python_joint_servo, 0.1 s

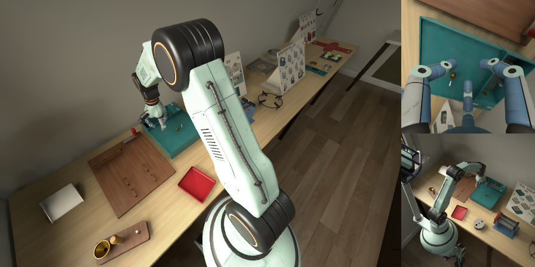R joints 4 32 91 0 52 5, 535 -45 140, -1 -1 -100, 99 -17 -1, 44, tips 0 -30 147, 26 15 146, -26 14 146. Torso joints 313. Base. Camera 25 158 700, 46 -43 -78, -69 -73 0
arm.servo_j([0.078, 0.562, 1.596, -0.008, 0.909, 0.094])
arm.gripper.move(0.044)
arm.move_thumb(0.000, -0.030, 0.147)
arm.move_index(0.026, 0.015, 0.146)
arm.move_middle(-0.026, 0.014, 0.146)
torso.move(0.313)
base.move(0.000, 0.000, 0.000)

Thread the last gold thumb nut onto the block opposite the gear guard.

arm.servo_j([-0.014, 0.647, 1.476, -0.004, 0.943, -0.010])
arm.move_middle(-0.026, 0.015, 0.146)
